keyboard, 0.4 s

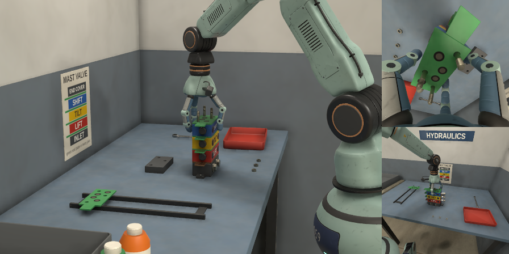R 26 365 1661, 0 100 0, -97 0 23, 77, tips 0 -59 147, 35 20 147, -34 20 147. Base. Camera 505, 0 22 98, 100 0 0

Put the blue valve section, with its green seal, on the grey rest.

> x19 thumb 0 13 0 index -3 -2 -1 middle 2 -1 -1
